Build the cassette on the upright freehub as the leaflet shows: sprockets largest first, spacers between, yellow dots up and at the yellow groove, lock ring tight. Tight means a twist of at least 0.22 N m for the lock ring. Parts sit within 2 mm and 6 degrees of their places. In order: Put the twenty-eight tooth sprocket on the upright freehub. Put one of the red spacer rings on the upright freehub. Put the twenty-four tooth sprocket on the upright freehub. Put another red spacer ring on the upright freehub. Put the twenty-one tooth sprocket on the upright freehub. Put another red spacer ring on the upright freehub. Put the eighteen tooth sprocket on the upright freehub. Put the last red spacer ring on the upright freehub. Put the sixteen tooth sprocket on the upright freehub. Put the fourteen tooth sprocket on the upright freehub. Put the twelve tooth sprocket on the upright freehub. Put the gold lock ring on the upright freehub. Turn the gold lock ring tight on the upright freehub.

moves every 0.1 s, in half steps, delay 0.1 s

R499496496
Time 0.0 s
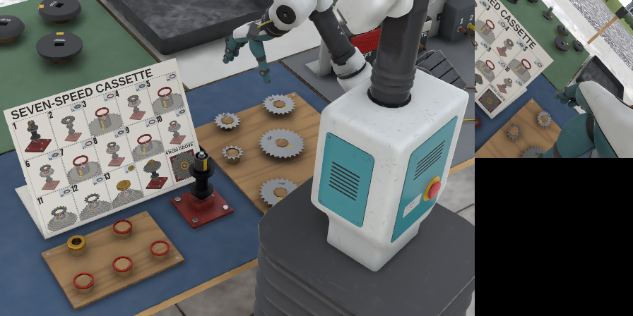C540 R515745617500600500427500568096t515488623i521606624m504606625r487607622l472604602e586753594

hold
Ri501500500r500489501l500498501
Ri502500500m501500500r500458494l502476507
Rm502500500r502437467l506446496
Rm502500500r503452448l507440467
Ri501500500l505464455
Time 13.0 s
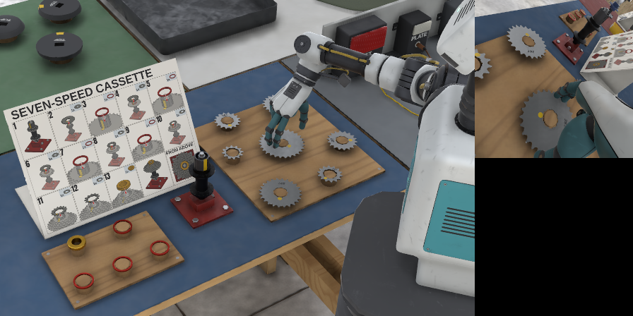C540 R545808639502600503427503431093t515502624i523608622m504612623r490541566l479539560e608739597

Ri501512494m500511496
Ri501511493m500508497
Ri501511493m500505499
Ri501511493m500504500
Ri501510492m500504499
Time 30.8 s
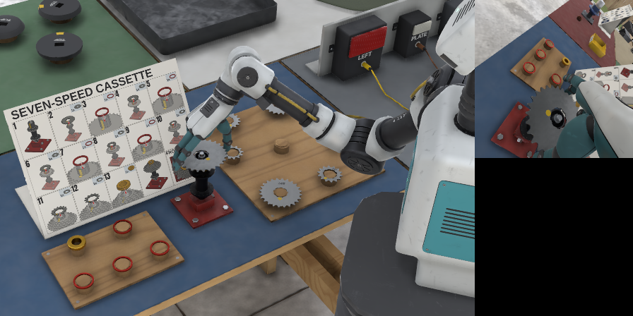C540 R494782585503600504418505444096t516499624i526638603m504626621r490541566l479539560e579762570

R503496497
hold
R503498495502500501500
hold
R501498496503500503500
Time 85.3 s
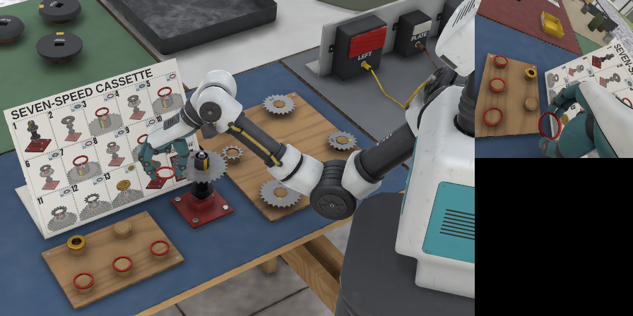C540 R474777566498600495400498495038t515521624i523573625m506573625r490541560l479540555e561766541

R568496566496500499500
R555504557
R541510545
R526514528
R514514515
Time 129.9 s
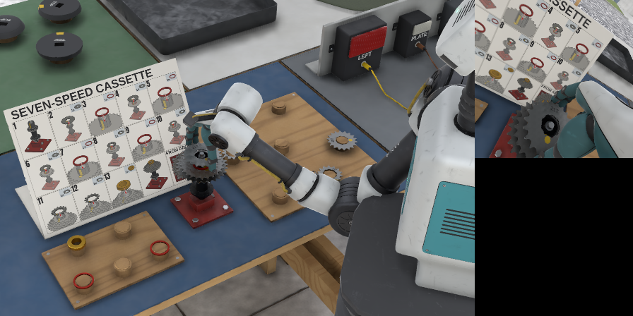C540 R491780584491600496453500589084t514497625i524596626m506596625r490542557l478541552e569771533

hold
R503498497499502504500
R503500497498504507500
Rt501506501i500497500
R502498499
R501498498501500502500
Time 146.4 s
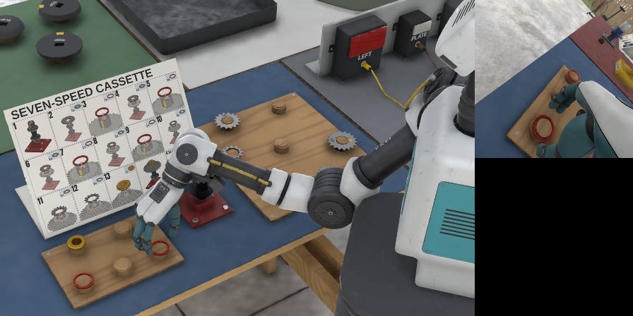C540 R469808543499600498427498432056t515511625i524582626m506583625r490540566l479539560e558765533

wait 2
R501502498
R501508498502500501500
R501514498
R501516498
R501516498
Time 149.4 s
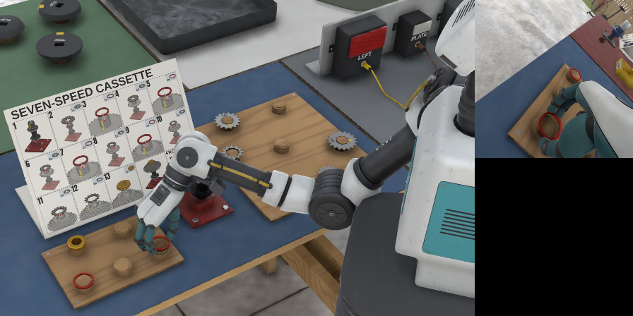C540 R469810543498600499427498432038t515520624i523572625m506573625r490541560l478541555e558765532

R501468498
R508440500500502500500
R518418503499504498500
R530404512497506497500
R544400523497508497500
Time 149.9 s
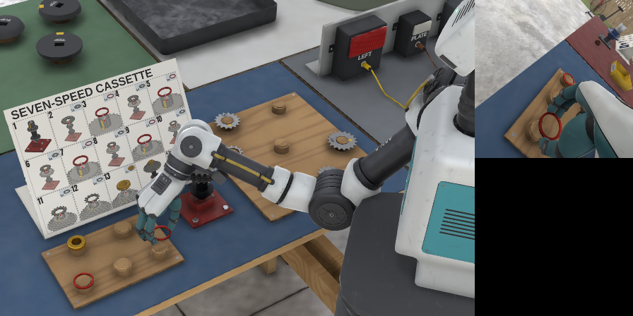C540 R471800544498600499426498433038t515520624i523572625m506573625r490541560l478541555e559765532

R555408541497510497500
R562420558496512495500
R559438577495512495500
R550454592495510495500
R539470601495510495500
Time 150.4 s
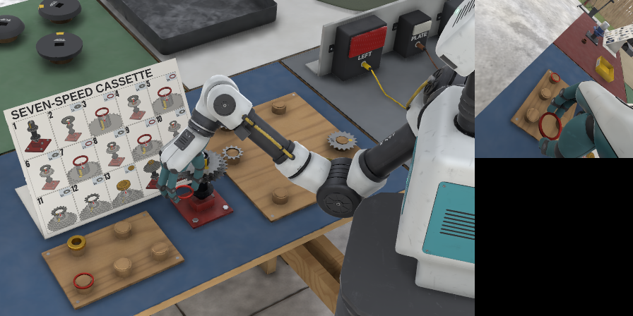C540 R483779555501600496420498440038t515520624i523572625m506573625r490541560l478541555e565767546

R529482604497510497500
R519496592498508499500
R513504575
R506512552
R504516530
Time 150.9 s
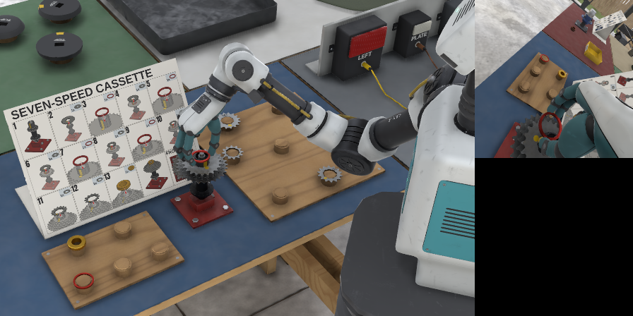C540 R490776579503600493416498445038t515520624i523572625m506573625r490541560l478541555e574760569

R503512512
R503504503
hold
R501498498
hold
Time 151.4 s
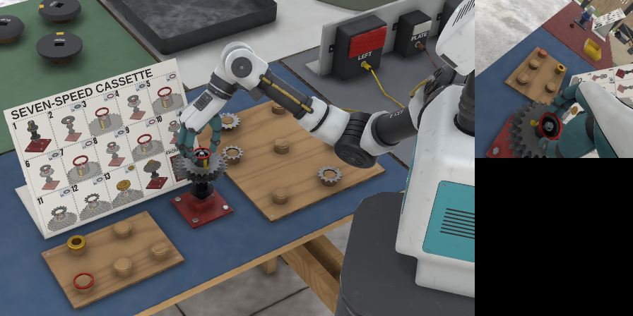C540 R491779584502600493416498445038t515520624i523572625m506573625r490541560l478541555e576759572

hold
R501498498
R501500498
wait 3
R501498496501500502500
R501500496
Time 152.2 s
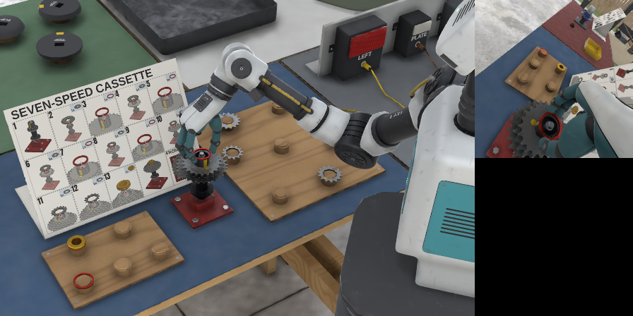C540 R491780584502600493416498445038t515520624i523572625m506573625r490541560l478541555e576759572

hold
R501500498
hold
R503498495
R503498495502500501500
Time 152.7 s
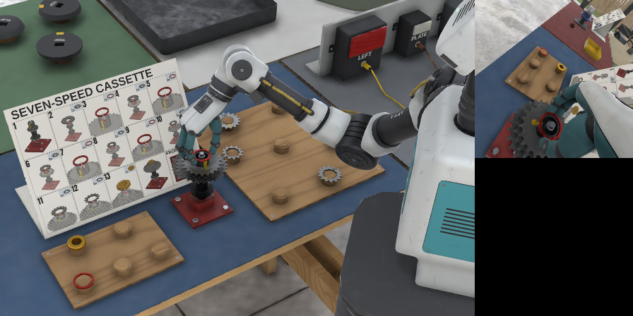C540 R491781584502600493416498445038t515520624i523572625m506573625r490541560l478541555e576759571

R503498495505500503500
R503500495507500504500
R503500495508500506500
hold
hold
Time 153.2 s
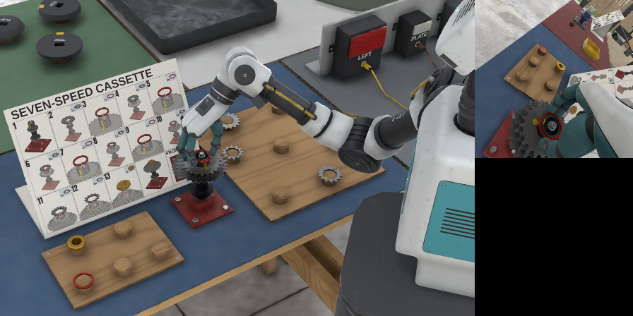C540 R491781583498600498416498445038t514520624i523572625m506573625r490541560l478541555e578761570

hold
R500502500497500497500
R500508500494500493500
R500508500
R499504498
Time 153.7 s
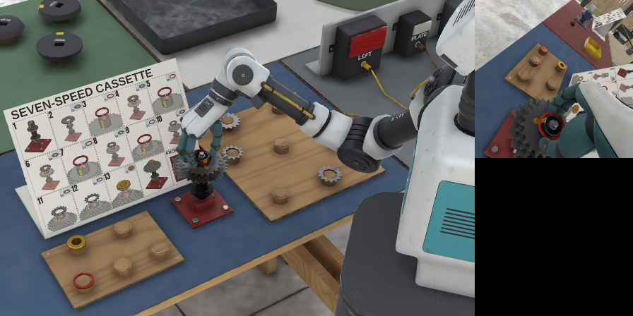C540 R491783584501600496416498445036t515520624i523572625m506571625r490541560l478541555e577761570

Ri500498500m500499500l501500499
hold
R501498496
Rm500499500
Rt501504500i500499500
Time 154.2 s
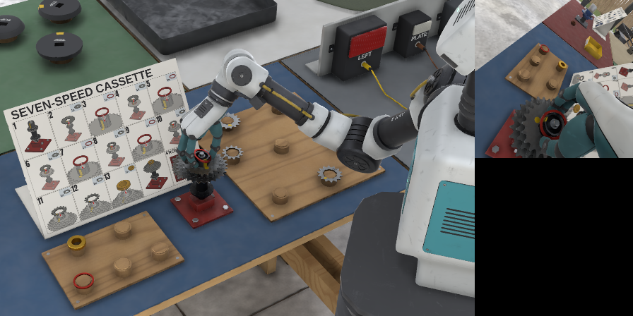C540 R491783584501600496416499445033t515521624i523569625m506570625r490541560l479541554e577761570

hold
Rt500502500
Rt500500499i500501500m500501500
Rt500498500i500503500m500503500
Rt500496500i500505500m500505500
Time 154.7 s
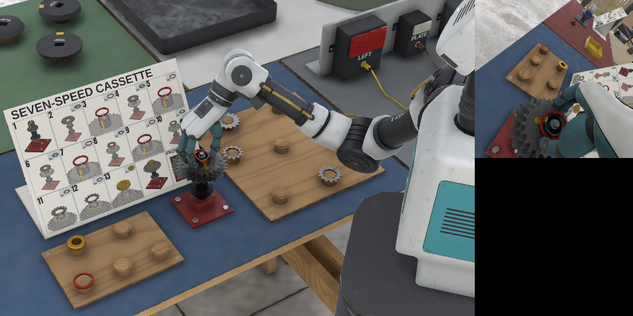C540 R491783584501600496416499445035t514521624i523570625m506571625r490541560l479541554e577761570

Rt500494500i500507500m500506500r500500502l500499501
Rt501493500m500505500l500498503
hold
Rt501496500i500502500r500500502l501499502
R502490499t500497501m500501501l500500502
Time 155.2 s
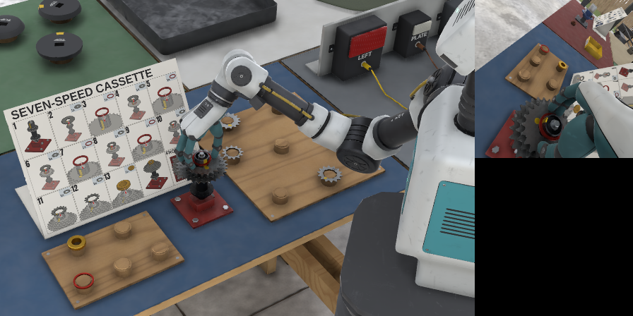C540 R491783583501600496416499445048t515514624i523577625m506577625r490541562l479539557e577761570

R502476499r500500502l500500502
R501462498500500500500t500501500r500500502
R501454498t500503500l500500501
R501456498t500503500r500499502
R501464498
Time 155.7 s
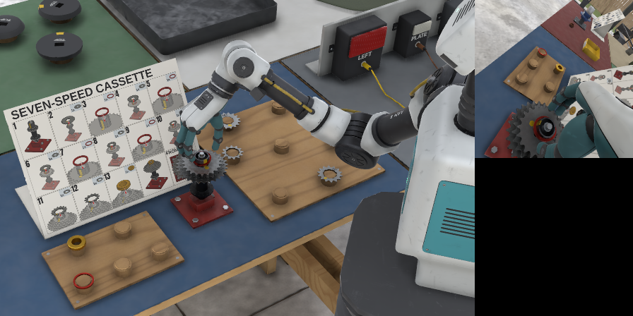C540 R491777584501600496416499445050t515514625i523578625m506578626r490541565l478539559e576759572

R501478496t500501500
hold
R501494498
hold
hold
R501500498500496500500t500505500i500495501m500495500
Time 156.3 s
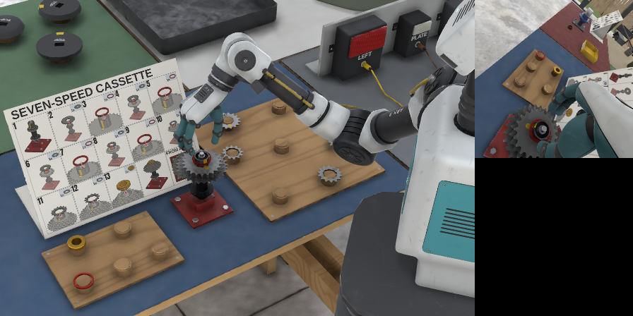C540 R491773584501600495416499445049t515515625i523578625m506578626r490540566l478539559e575758573

R499502498502490499500
R499504498502482501500t500505500i500495500m500495500
R499504498502474501500m500498499
R501504498502470501500t500507499i500496499m500496499r500501498l501501499
R501504498502468501500t500502500i500498500m500498500r500501500l501500500
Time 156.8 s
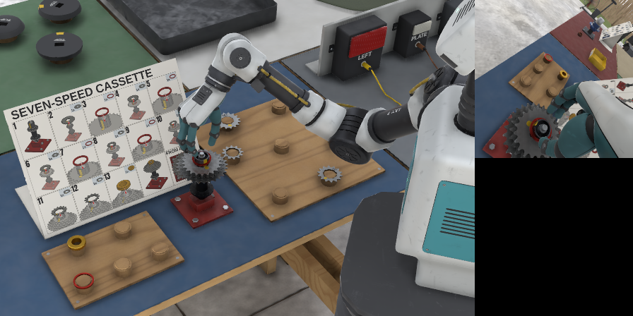C540 R491775584502600497425499434037t515521625i523572625m506572625r490540566l478539559e573757573

R501504496503468503500t500499500i500501500m500500501
R501504498503470503500i500502500l500500501
R501504498502474501500t500499500i500501500m500501500
R501502498502480501500
R501502498502486501500
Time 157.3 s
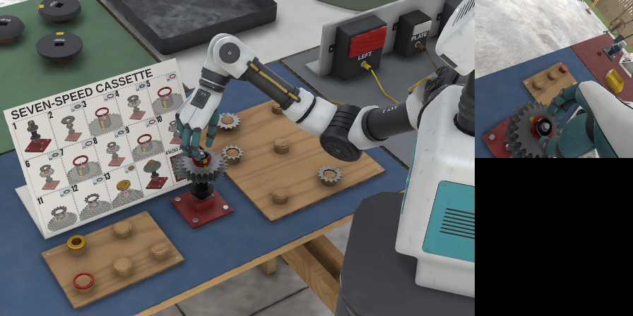C540 R490777584500600499444499417035t515522624i523572625m506572625r490541566l479539560e568754572

R501500498502492499500
R501500498500496500500
hold
hold
R503502497
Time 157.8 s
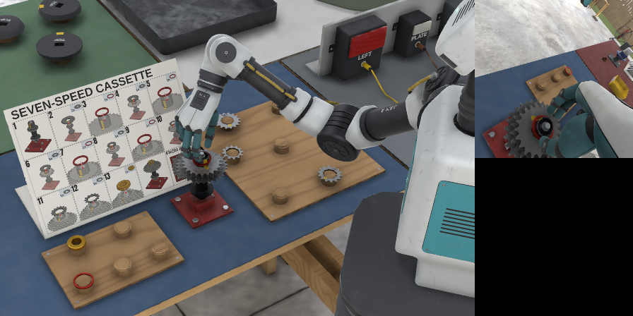C540 R490777584500600500449500414035t515522624i523572625m506572625r490541566l479539560e566754572

R503508497
R503510497
R501510498
R501508498
R501506498
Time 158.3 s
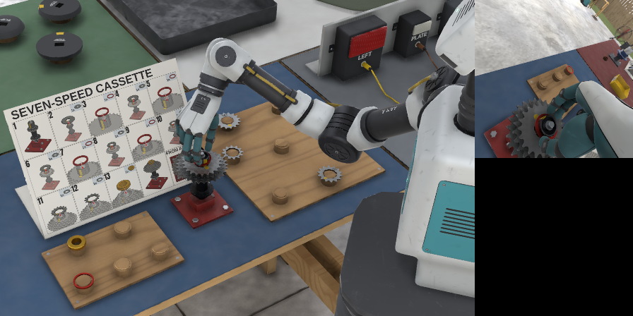C540 R491780584500600500448500414035t515522624i523572625m506572625r490541566l479539560e567755571

R501504498
R501504498
R501506498
R501506498
hold
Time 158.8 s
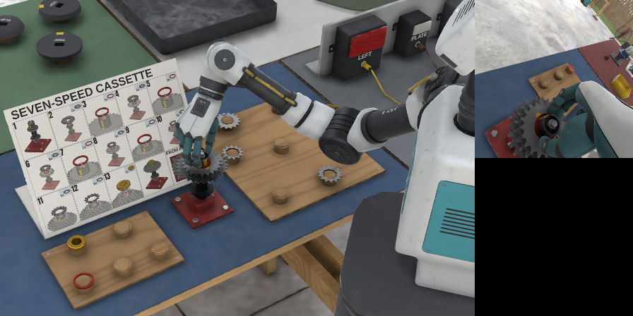C540 R491782584500600500448500414035t515522624i523572625m506572625r490541566l479539560e567755571

hold
hold
R501482498t500494500i500506500m500506500
R501468498
R501458498m500505500
R503456497
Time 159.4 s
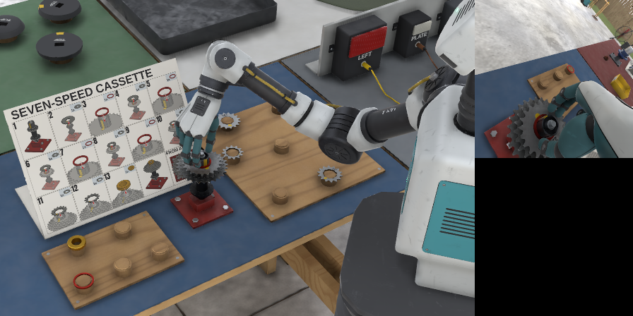C540 R491780584499600500448500414044t515517624i523577625m506576625r490541566l479539560e567755571

R501462498
R501474498
R501486498
hold
hold
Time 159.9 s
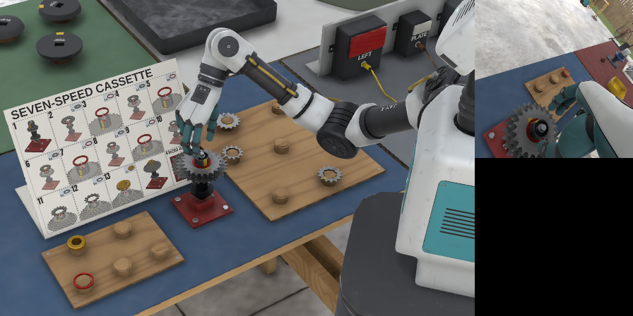C540 R491773584500600500448500414047t515516624i523578625m506578625r490541566l479539560e566753573

hold
R516496506t500489500i500511500m500511500
R534496518t500479500i500519500m500522500
R557500534500496500500t500481500
R575502546500492500500i500510500
R590506554500488500500i500505500
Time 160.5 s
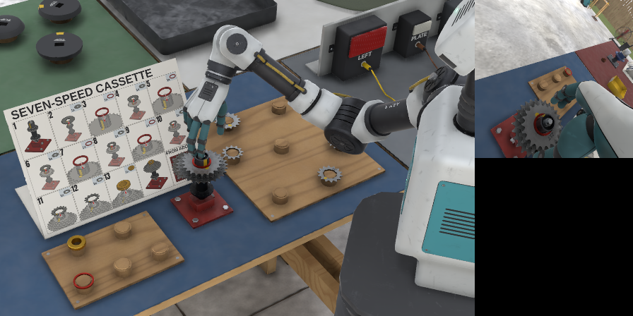C540 R496773588500600500449500414084t515498625i524595626m506597626r490541566l479539560e573753578

R593508557500484500500t500499500i500502500
R595514559500480500500
R595516557498478501500
R595518557498478499500
R595520559499478498500
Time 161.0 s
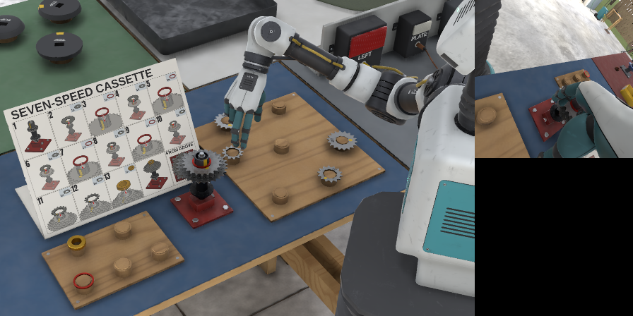C540 R519777602499600500462500407091t515494625i524600626m506600625r490541566l479539560e596744593

R593522559500478500500
R593524557500478500500
R593528557500478500500
R593532557499478498500
R590534556499478498500
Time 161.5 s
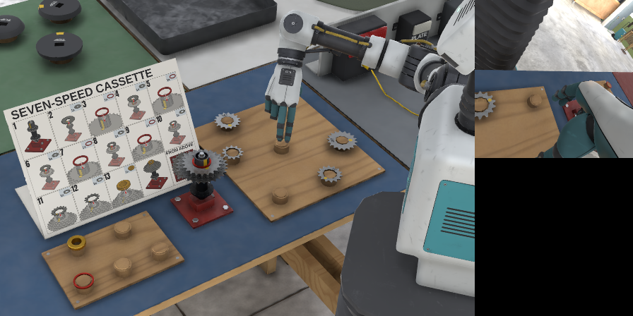C540 R543783617499600499480499402091t515494625i524600626m506600625r490541566l479539560e611731601

R590536554499478498500
R590540554500478500500
R587544553500478500500
R582548550500482500500
R574552544501488498500
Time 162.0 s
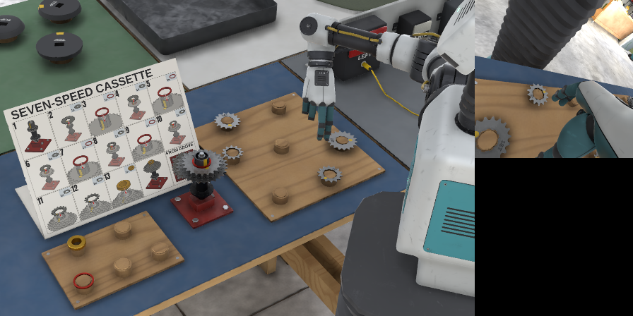C540 R565794632499600498499498400091t515494625i524600626m506600625r490541566l479539560e615728601

R557550534
R539548522
R522536511
R509526502
R501510498
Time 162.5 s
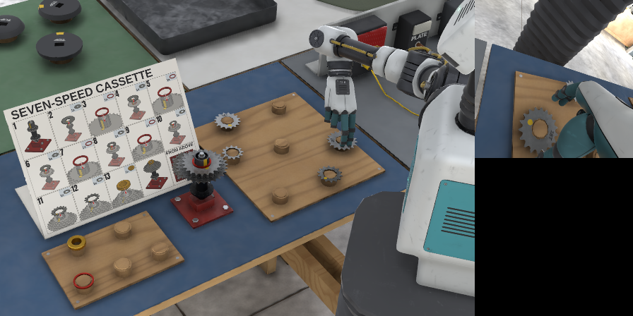C540 R579806641500600498504498400091t515494625i524600626m506600625r490541566l479539560e609736599

R500502494500500500500
R501496496
hold
hold
R500502494
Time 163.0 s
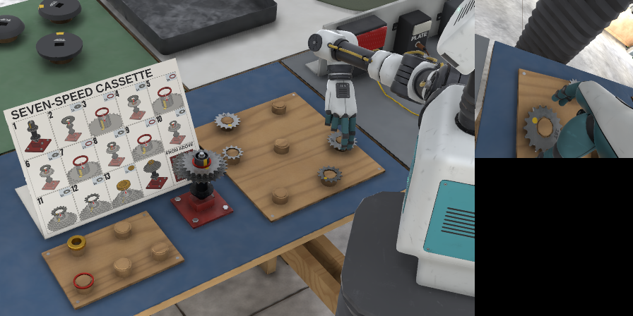C540 R579809641500600498504498400091t515494625i524600626m506600625r490541566l479539560e606737598

R500510492
R498514492
R498514494
R501510496
R500508494
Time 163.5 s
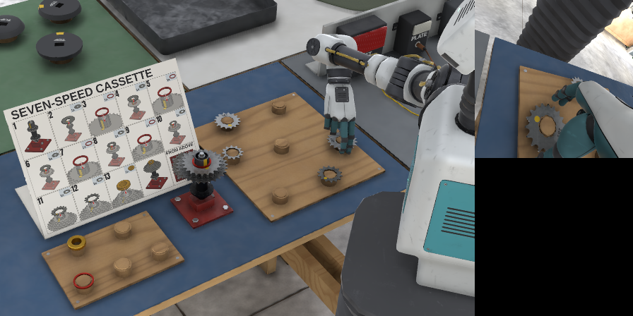C540 R579812641500600498504498400091t515494625i524600626m506600625r490541566l479539560e603739597

hold
hold
R503494495
hold
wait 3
R502492491
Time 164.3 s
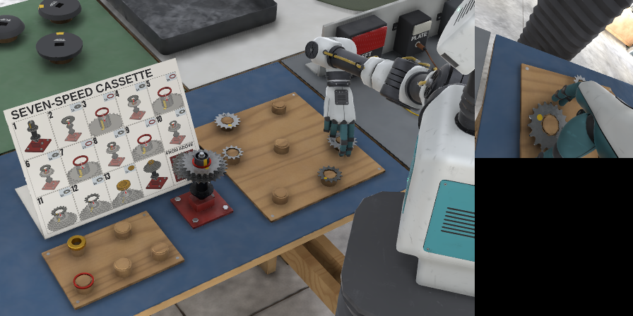C540 R579813641500600498504498400091t515494625i524600626m506600625r490541566l479539560e601739596

hold
hold
hold
R500496494
hold
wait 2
